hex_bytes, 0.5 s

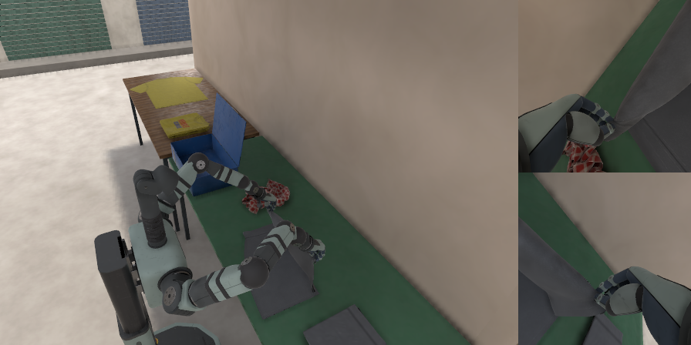R 239 1079 895, 3 100 1, 90 -3 44, 0, tips 15 40 102, 19 50 106, 3 46 104, -10 42 102. L 77 1185 1280, 2 100 1, -89 2 -45, 0, tips 14 -37 102, 17 -49 105, 3 -48 104, -10 -43 102. Base. Camera 1330, 1 59 80, 100 -2 0

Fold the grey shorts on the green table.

7EC4B893F75A8007EEFFF80080080080080080080080080080080080080B9AC8A3893800803FFF800800800800800800800800800800800800800800800
